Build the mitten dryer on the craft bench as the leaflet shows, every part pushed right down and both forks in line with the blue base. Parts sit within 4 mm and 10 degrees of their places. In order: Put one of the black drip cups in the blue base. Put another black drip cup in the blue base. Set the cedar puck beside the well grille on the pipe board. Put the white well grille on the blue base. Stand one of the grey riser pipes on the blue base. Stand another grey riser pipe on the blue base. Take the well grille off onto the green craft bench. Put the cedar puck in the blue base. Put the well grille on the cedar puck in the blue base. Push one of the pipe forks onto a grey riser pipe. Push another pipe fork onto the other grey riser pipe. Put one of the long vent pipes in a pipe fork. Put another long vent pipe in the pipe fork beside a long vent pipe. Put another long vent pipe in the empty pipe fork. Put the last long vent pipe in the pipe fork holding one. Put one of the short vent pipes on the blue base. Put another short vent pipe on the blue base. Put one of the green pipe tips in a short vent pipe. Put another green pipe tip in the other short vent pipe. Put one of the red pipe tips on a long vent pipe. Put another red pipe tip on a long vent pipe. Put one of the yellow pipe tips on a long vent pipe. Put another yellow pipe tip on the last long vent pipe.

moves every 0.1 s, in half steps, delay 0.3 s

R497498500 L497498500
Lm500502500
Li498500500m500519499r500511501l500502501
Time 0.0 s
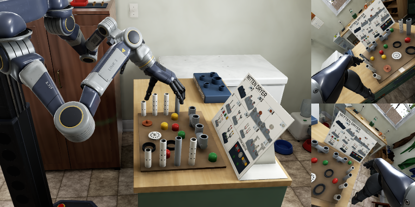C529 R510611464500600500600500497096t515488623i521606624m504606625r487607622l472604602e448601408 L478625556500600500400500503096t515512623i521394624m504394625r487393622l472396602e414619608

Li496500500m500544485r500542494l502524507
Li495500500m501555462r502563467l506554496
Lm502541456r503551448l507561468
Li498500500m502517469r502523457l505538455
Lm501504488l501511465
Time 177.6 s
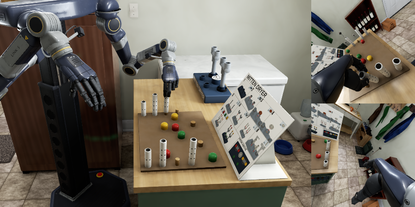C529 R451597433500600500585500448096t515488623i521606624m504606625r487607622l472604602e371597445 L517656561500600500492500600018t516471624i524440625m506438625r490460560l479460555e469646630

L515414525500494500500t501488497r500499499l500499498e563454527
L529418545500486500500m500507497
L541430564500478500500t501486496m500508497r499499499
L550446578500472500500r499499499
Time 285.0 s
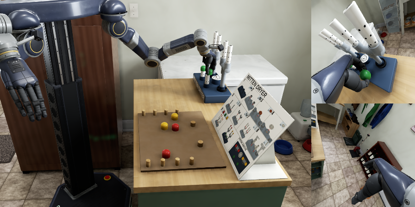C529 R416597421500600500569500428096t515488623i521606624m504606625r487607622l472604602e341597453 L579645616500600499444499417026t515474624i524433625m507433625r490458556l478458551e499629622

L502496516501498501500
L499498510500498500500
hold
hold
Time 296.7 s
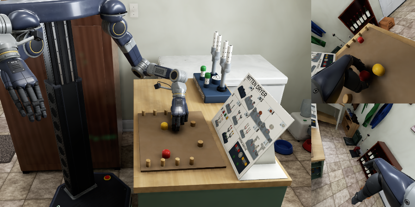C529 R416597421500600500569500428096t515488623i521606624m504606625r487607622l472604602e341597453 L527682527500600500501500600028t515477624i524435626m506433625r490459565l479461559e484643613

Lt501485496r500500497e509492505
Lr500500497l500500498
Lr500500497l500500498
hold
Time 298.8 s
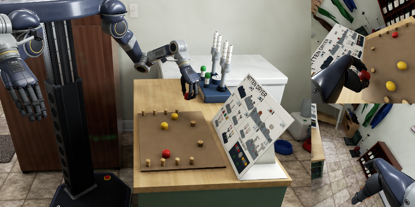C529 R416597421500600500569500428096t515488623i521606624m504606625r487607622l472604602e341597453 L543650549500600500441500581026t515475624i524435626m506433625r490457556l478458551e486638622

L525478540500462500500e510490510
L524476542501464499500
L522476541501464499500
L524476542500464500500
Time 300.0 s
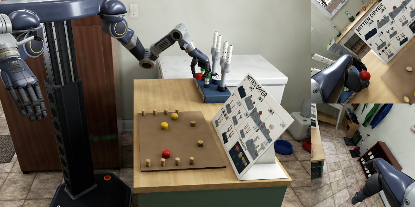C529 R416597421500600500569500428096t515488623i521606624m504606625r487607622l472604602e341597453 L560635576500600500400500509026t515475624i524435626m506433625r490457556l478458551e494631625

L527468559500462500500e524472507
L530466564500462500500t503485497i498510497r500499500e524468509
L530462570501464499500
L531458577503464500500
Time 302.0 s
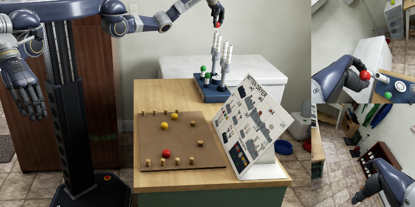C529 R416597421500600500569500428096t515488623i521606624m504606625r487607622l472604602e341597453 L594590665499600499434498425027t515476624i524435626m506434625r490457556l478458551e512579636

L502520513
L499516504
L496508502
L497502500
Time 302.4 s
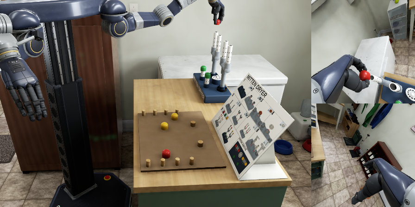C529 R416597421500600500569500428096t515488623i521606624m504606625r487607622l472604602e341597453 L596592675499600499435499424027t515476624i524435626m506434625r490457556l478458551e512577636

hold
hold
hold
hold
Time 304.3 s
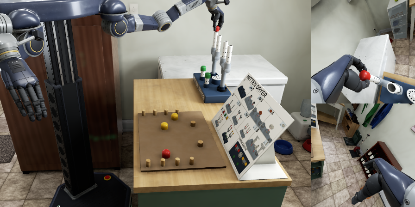C529 R416597421500600500569500428096t515488623i521606624m504606625r487607622l472604602e341597454 L597603675499600500435499424027t515476624i524435626m506434625r490457556l478458551e510585638

L494512500497500494500
hold
Lt500485496
hold
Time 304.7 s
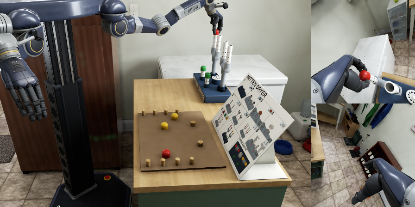C529 R416597421500600500569500428096t515488623i521606624m504606625r487607622l472604602e341597454 L596607675503600499435501424027t515476624i524435626m506434625r490457556l478458551e509590639

hold
Lt501492499i499504499m500503500
L497496500t501500500i500499500m500501500
Lt501502500i500498500m500499500
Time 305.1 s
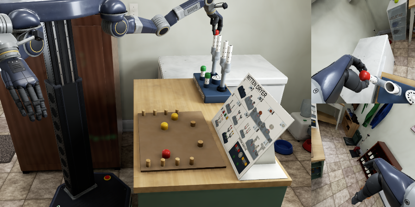C529 R416597421500600500569500428096t515488623i521606624m504606625r487607622l472604602e341597454 L597607675503600498435500424026t514476624i524436625m506433625r490457556l478458551e509590639

Lt501502500i500497500m500497499
Lt500503500i500496500m500496500
Lt500507500i500490500m500492500r500501502l500501501
Lt500505500r500502505l501503503
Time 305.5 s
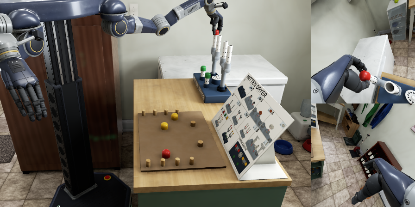C529 R416597421500600500569500428096t515488623i521606624m504606625r487607622l472604602e341597454 L597607675503600498435500424030t515478624i524434626m506432625r490457556l478458551e509589639

Lm500495500r500501504l501502505
L496496502r500503504
L496478502t500501500i500498500m500498500r500502504l500500502
L497452500m500498500l500500502
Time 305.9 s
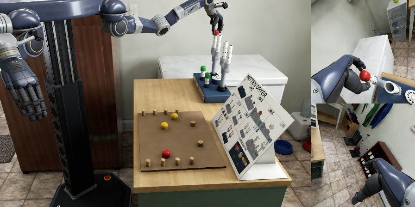C529 R416597421500600500569500428096t515488623i521606624m504606625r487607622l472604602e341597454 L597607675503600498435500424044t515483624i524424626m506424625r490458559l478461553e509589639

L496424490r500500502
L491408478r500500502l500500502
L485430447501504499500e503478500
L480468414501510499500l501500502
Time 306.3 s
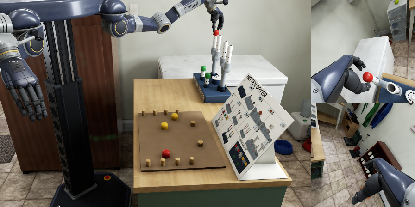C529 R416597421500600500569500428096t515488623i521606624m504606625r487607622l472604602e341597454 L597600675503600498435500424047t514484624i524422626m506422625r490460564l478461557e510586638

L474506400501512501500r500499501
L474526397499512501500
L474540400499514501500
L472544402499514501500e494556492
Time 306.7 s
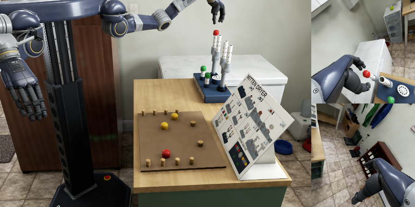C529 R416597421500600500569500428096t515488623i521606624m504606625r487607622l472604602e341597453 L593589658503600500430502428048t514484624i524422626m506421625r490460565l479461559e510585638

L470544402499516501500
L468542400499516501500
L468542400499518501500
L468544400499518501500
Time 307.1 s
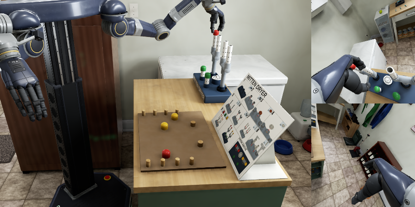C529 R416597421500600500569500428096t515488623i521606624m504606625r487607622l472604602e341597453 L587598636503600499423502436048t514484624i524422626m506421625r490460566l479461559e508598636

L467544402499518501500e497540477
L467542405499518501500e497536477
L465542406500520503500e498536473
L464542405500522503500e499536472
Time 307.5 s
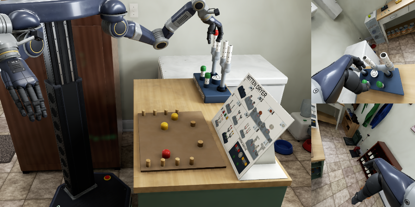C529 R416597421500600500569500428096t515488623i521606624m504606625r487607622l472604602e341597453 L580607614503600499415502447048t514484624i524422626m506421625r490460566l479461559e508609632

L464542405499520501500e498534470
L464542405499520501500e498534468
L463540406500520500500e498530468
L461540407500520500500e498528468
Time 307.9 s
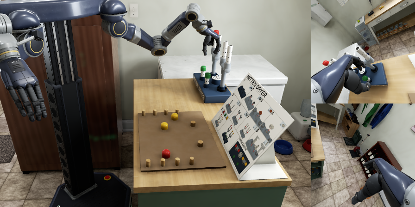C529 R416597421500600500569500428096t515488623i521606624m504606625r487607622l472604602e341597453 L573617593501600499408501460048t514484624i524422626m506421625r490460566l479461559e507617626

L461542407499522501500e499528466
L460542409499522501500e498526465
L460540409500520500500e499522463
L458540408500520500500e501520462
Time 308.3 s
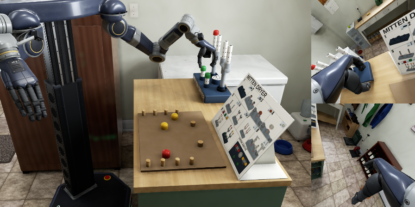C529 R416597421500600500569500428096t515488623i521606624m504606625r487607622l472604602e341597453 L565626572501600499403501475048t514484624i524422626m506421625r490460566l479461559e506624619

L457542409500522500500e499520460
L457542409499522501500e499518460
L456540410499520501500e501514459
L454542412500518500500e502512458
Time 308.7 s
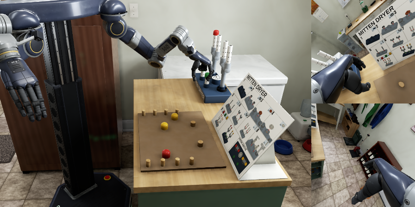C529 R416597421500600500569500428096t515488623i521606624m504606625r487607622l472604602e341597453 L556636552501600499400501491048t514484624i524422626m506421625r490460566l479461559e506629610

L454542412500518500500e500510456
L454540412500518500500e502508455
L453540410500518500500e502508452
L451542412500518500500e502506449
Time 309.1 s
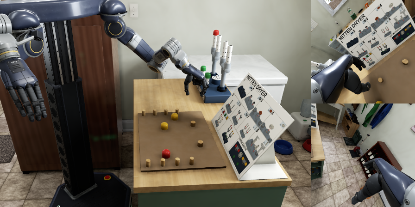C529 R416597421500600500569500428096t515488623i521606624m504606625r487607622l472604602e341597453 L547644534500600499400500504048t514484624i524422626m506421625r490460566l479461559e506631604

L450540413499518499500e502504449
L450540413497516500500e499502446
L450540416499514501500e499498441
L449540415500514500500e496496438
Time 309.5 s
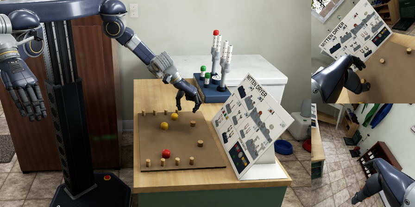C529 R416597421500600500569500428096t515488623i521606624m504606625r487607622l472604602e341597453 L535654511500600500402500519048t514484624i524422626m506421625r490460566l479461559e506632590

L449540415500512500500e494496436
L450538419499512499500e492494437
L456532433499510499500e490494446
L465526450499506501500e489494456
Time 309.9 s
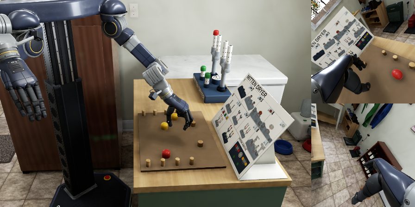C529 R416597421500600500569500428096t515488623i521606624m504606625r487607622l472604602e341597454 L525662494500600500404500528048t514484624i524422626m506421625r490460566l479461559e506632580

L477516467499504501500
L485508481
L491504489
L494504494
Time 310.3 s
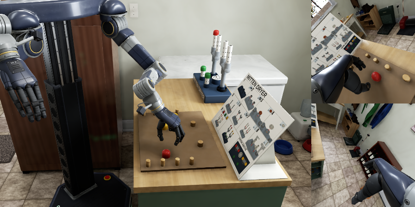C529 R416597421500600500569500428096t515488623i521606624m504606625r487607622l472604602e341597453 L516669480500600501406499534048t515484624i524422626m506421625r490460566l479461559e504631568

L499502499
L499500501500502500500
hold
hold
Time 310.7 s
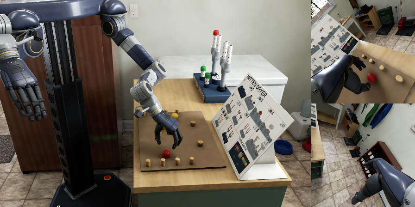C529 R416597421500600500569500428096t515488623i521606624m504606625r487607622l472604602e341597454 L514671477500600500406500534048t515484624i524422626m506421625r490460566l479461559e502630564

hold
hold
L502500504
L503500506
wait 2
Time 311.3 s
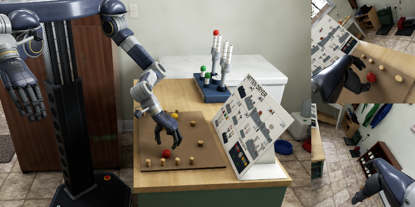C529 R416597421500600500569500428096t515488623i521606624m504606625r487607622l472604602e341597454 L514671477500600500406500535048t515484624i524422626m506421625r490460566l479461559e502630565

L500516503t500498500i500502500m500502500
L499532501t501496500
L497538500t501491499i500505499m500504499r500500498l500500499
L497538500t501500500i500501500m500501500r499500500l500500501
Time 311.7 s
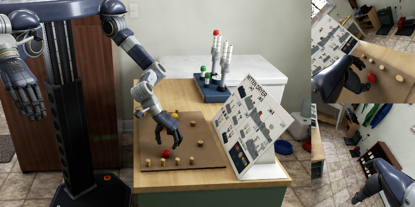C529 R416597421500600500569500428096t515488623i521606624m504606625r487607622l472604602e341597454 L515672478500600500406500535047t515484624i524422626m506422625r490460566l479461559e502631565

L499530501t500502500r500500501l500500501
L500520503r500500501l500500501
L500510503
Lt500501500
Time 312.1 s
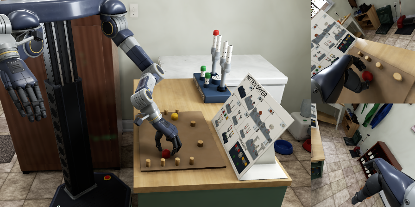C529 R416597421500600500569500428096t515488623i521606624m504606625r487607622l472604602e341597454 L514680477500600500406500535042t515481624i524424625m506424625r490460566l479461560e500633565

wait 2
L500500503t500495500i500506500m500505500
hold
Lt500495500i500506500m500505500
L500500503t500496500i500506500m500505500
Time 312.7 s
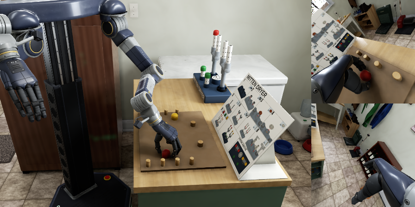C529 R416597421500600500569500428096t515488623i521606624m504606625r487607622l472604602e341597454 L514682477500600500406500535042t515482624i524425626m506425625r490460566l479461560e499634566

Lt500496500i500506500m500505500
Lt500496500i500504500m500505500
Lt500501500i500500499m500505500
Lt500496499i500504499m500501499
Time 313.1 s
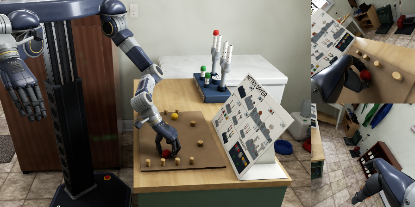C529 R416597421500600500569500428096t515488623i521606624m504606625r487607622l472604602e341597454 L514682477500600500406500535030t515477624i524432626m506432625r490460566l479461560e499634566

L500496503t501490498i499507499m500502499r500500498l500500498e507494498
L500484503t501487498i499507499m500503499r500500497l501500497
L500472503m500504499r500500497
L500478503t501489498i499508498r500500497l501499497
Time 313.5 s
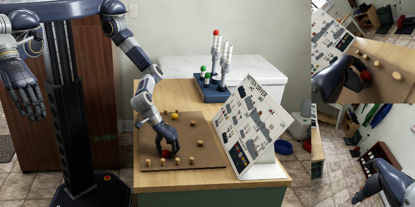C529 R416597421500600500569500428096t515488623i521606624m504606625r487607622l472604602e341597454 L514682477500600500406500535029t515477624i524434626m506434625r490460566l479461560e499634566

Lr500500497
L500498503r500500497l500500498
Lr500500497l500500498
hold
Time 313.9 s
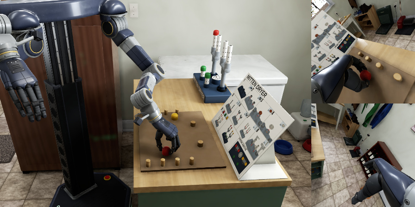C529 R416597421500600500569500428096t515488623i521606624m504606625r487607622l472604602e341597453 L514678477500600500406500535027t515476625i524434626m506434625r490460562l479460556e501632565

Lr500499497l500499498
L502496507
L509488522
L518478545r500499499l500499498
L530468570e513508559
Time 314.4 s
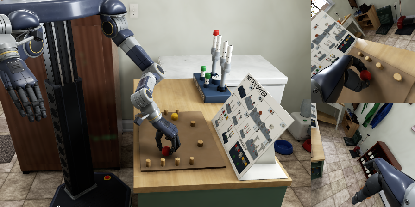C529 R416597421500600500569500428096t515488623i521606624m504606625r487607622l472604602e341597453 L515678477500600500406500535027t515476625i524434626m506434625r490459558l479459553e501632565

L537460585500498500500e511508572
L540456591t501488497m500505498r499499499e506508575
L540454591500498500500t501487497i499509498e500508572
L540454591500496500500t502485496m500506497r499499499e497504569
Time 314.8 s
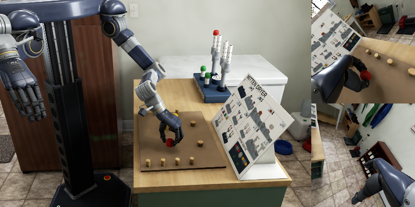C529 R416597421500600500569500428096t515488623i521606624m504606625r487607622l472604602e341597454 L521671491500600500406500535027t515476625i524434626m506434625r490458557l478458551e503634578

L542456590i498510497e497502567
L540456591501496501500e496498562
L540456591501494501500t502487497i498508498m499505499e493496560
L540454591500494500500t501488497i499507498m500504499e491494555
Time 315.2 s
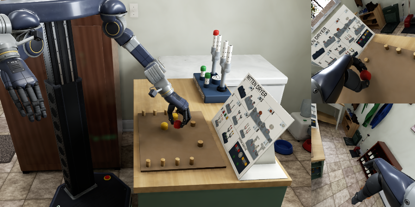C529 R416597421500600500569500428096t515488623i521606624m504606625r487607622l472604602e341597454 L530661510500600499406500533027t515476624i524434626m507434625r490457556l478458551e502636594

L540454591500492500500t501487497m500504499e493492554
L540454591500492500500i499508498
L542456590503490500500
L540456591503488500500
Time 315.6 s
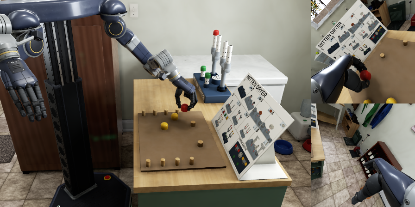C529 R416597421500600500569500428096t515488623i521606624m504606625r487607622l472604602e341597453 L539652530500600499404500528027t515476624i524434626m506434625r489457556l478458551e500635607

L540454591500488500500e497482544
L540454591500486500500t501489498i499507498m500504499e499478541
L540456591500484500500e501476537
L540456591500482500500e502476532
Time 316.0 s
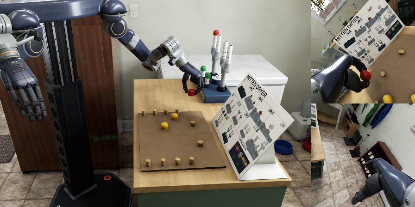C529 R416597421500600500569500428096t515488623i521606624m504606625r487607622l472604602e341597453 L547643547500600500402500521027t515476624i524434626m506434625r489457556l478458551e498633615

L540454591500480500500e505474530
L539454590500478500500e506472528
L539456590500476500500e509468528
L540454591501474499500
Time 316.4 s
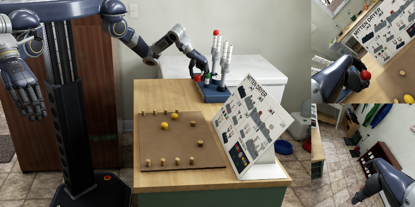C529 R416597421500600500569500428096t515488623i521606624m504606625r487607622l472604602e341597453 L557632569500600500400500507027t515476624i524434626m506434625r489457556l478458551e498627625

L540454591501474499500
L539454590500472500500
L539454590500470500500e515458519
L539454590501468499500t502488497e515454519
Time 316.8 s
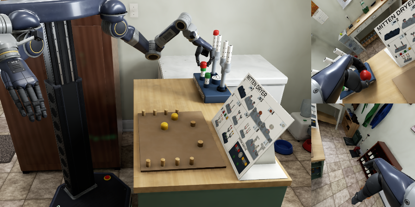C529 R416597421500600500569500428096t515488623i521606624m504606625r487607622l472604602e341597453 L566623586500600500400500490027t515476624i524434626m506434625r489457556l478458551e499622630

L539456590501466499500e516454518
L539456590500464500500t502487497i499508498
L539454590500464500500t501487497m499505498
L539454590501466499500t501485497i499509498
